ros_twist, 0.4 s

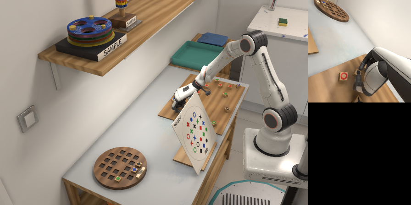R 537 -298 785, 1 0 -100, 96 28 0, 9, tips 24 42 155, 25 83 157, 9 61 101, -14 57 90, -30 56 81. Base. Camera 368 1173 1971, 18 -78 -60, -98 -22 -2

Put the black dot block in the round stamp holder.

twist: {linear: {x: -0.001, y: 0.001, z: 0.055}, angular: {x: 0.00, y: 0.00, z: 0.00}}
gripper: {position: 0.000}
thumb: {thumb_x: 0.000, thumb_y: 0.000, thumb_z: 0.000}
index: {index_x: 0.000, index_y: 0.000, index_z: 0.000}
middle: {middle_x: 0.000, middle_y: 0.002, middle_z: -0.005}
ring: {ring_x: -0.003, ring_y: 0.003, ring_z: -0.010}
little: {little_x: -0.001, little_y: 0.001, little_z: -0.006}
cmd_vel: {linear: {x: 0.000, y: 0.000}, angular: {z: 0.000}}
